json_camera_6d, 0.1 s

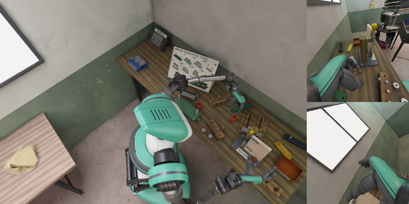R 520 291 1008, 58 -70 42, 80 40 -45, 96, tips 15 -12 123, 21 106 124, 4 106 125, -13 107 122, -28 104 102. L 523 54 1365, -19 82 55, -80 -45 39, 19, tips 15 -23 124, 15 -71 125, 6 -43 74, -10 -40 66, -21 -39 59. Base. Camera 1402, -11 -53 -84
{"right": {"position": [0.520, 0.291, 1.008], "rotation": [-0.144, -0.599, -0.788, 0.801, 0.397, -0.448], "gripper": 0.096, "thumb": [0.015, -0.012, 0.123], "index": [0.021, 0.106, 0.124], "middle": [0.004, 0.106, 0.125], "ring": [-0.013, 0.107, 0.122], "little": [-0.028, 0.104, 0.102]}, "left": {"position": [0.523, 0.054, 1.365], "rotation": [-0.567, 0.366, -0.738, -0.803, -0.447, 0.395], "gripper": 0.019, "thumb": [0.015, -0.023, 0.124], "index": [0.015, -0.071, 0.125], "middle": [0.006, -0.043, 0.074], "ring": [-0.010, -0.040, 0.066], "little": [-0.021, -0.039, 0.059]}, "base": [0.000, 0.000, 0.000]}

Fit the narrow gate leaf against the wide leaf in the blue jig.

{"right": {"position": [0.520, 0.291, 1.008], "rotation": [-0.144, -0.598, -0.788, 0.801, 0.397, -0.448], "gripper": 0.096, "thumb": [0.015, -0.012, 0.123], "index": [0.021, 0.106, 0.124], "middle": [0.004, 0.106, 0.125], "ring": [-0.013, 0.107, 0.122], "little": [-0.028, 0.104, 0.102]}, "left": {"position": [0.527, 0.057, 1.365], "rotation": [-0.567, 0.366, -0.738, -0.803, -0.447, 0.395], "gripper": 0.024, "thumb": [0.015, -0.017, 0.124], "index": [0.015, -0.077, 0.125], "middle": [0.006, -0.043, 0.074], "ring": [-0.010, -0.040, 0.066], "little": [-0.021, -0.039, 0.059]}, "base": [0.000, 0.000, 0.000]}
